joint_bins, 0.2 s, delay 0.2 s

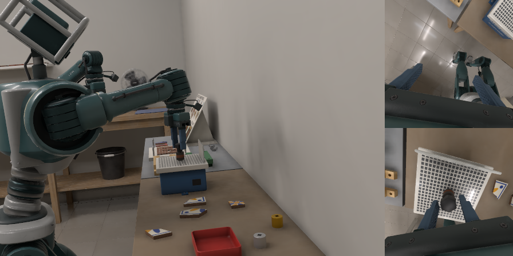R joints 100 -3 -98 68 -77 86 -116, 476 83 157, 0 0 -100, 10 -99 0, 44. L joints 113 82 -73 135 -58 114 -120, 252 309 285, 0 0 -100, 0 -100 0, 110. Torso joints 376. Base. Camera -93 -1206 422, 43 89 -14, 89 -45 -8

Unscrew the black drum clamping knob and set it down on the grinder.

132 127 122 128 134 124 218 102 128 128 128 128 128 128 128 255 128 128 128 128
